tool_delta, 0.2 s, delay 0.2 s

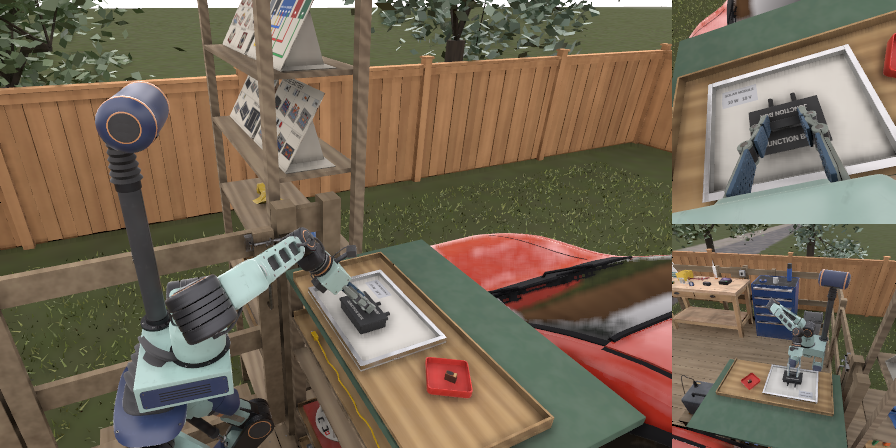R 78 741 987, 59 76 26, 41 0 -91, 49. Camera 1678, 0 46 89, 100 -1 0

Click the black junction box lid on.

R489500511500500500491
